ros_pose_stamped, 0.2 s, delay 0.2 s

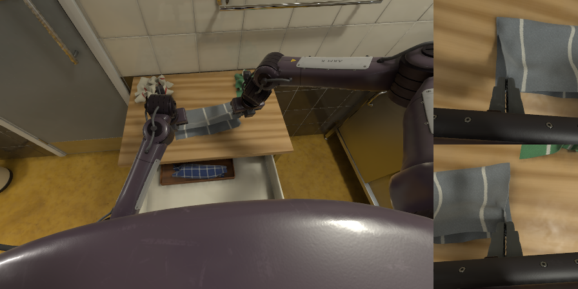R 572 -156 196, 33 8 -94, 15 -99 -4, 2. L 536 110 194, 33 0 -94, 10 -99 4, 2. Base. Camera 120 -8 786, 47 -5 -88, -11 -99 0
right_pose: {position: {x: 0.5716, y: -0.1561, z: 0.1957}, orientation: {x: -0.983, y: -0.069, z: -0.169, w: 0.031}}
right_gripper: {position: 0.0019}
left_pose: {position: {x: 0.5365, y: 0.1100, z: 0.1945}, orientation: {x: 0.985, y: 0.055, z: 0.166, w: 0.011}}
left_gripper: {position: 0.0019}
base: {forward: 0.0000, left: 0.0000, turn_left: 0.000}

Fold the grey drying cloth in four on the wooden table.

right_pose: {position: {x: 0.5692, y: -0.1560, z: 0.1798}, orientation: {x: -0.984, y: -0.070, z: -0.162, w: 0.025}}
right_gripper: {position: 0.0030}
left_pose: {position: {x: 0.5312, y: 0.1098, z: 0.1800}, orientation: {x: 0.985, y: 0.056, z: 0.160, w: 0.014}}
left_gripper: {position: 0.0029}
